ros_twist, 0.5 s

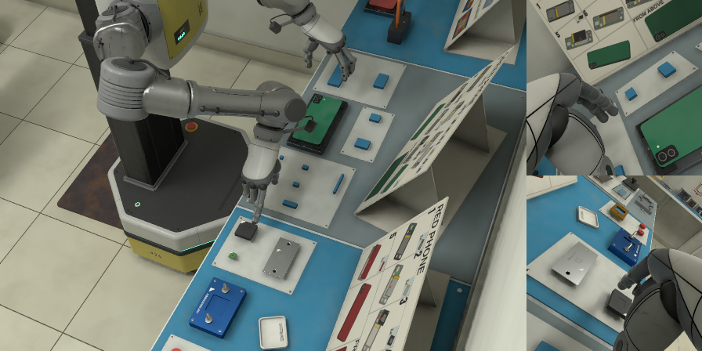R 563 -419 60, 2 -6 -100, 1 -100 6, 73, tips 9 -10 133, 16 112 134, 7 47 80, -11 43 71. L 548 -10 100, 1 0 -100, -100 -2 -1, 86, tips 10 0 134, 26 -102 136, 7 -102 136, -11 -44 71. Camera 1024 -1226 1292, -31 55 -78, 91 42 -7

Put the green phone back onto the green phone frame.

right_twist: {linear: {x: 0.000, y: 0.000, z: 0.000}, angular: {x: 0.00, y: 0.00, z: 0.00}}
right_gripper: {position: 0.073}
right_thumb: {thumb_x: 0.000, thumb_y: 0.000, thumb_z: 0.000}
right_index: {index_x: 0.000, index_y: 0.000, index_z: 0.000}
right_middle: {middle_x: 0.000, middle_y: 0.000, middle_z: 0.000}
right_ring: {ring_x: 0.000, ring_y: 0.000, ring_z: 0.000}
left_twist: {linear: {x: -0.017, y: 0.154, z: 0.004}, angular: {x: 0.00, y: 0.00, z: 0.00}}
left_gripper: {position: 0.104}
left_thumb: {thumb_x: -0.002, thumb_y: 0.012, thumb_z: -0.001}
left_index: {index_x: 0.000, index_y: -0.014, index_z: -0.002}
left_middle: {middle_x: 0.000, middle_y: -0.013, middle_z: 0.000}
left_ring: {ring_x: 0.000, ring_y: 0.000, ring_z: 0.000}
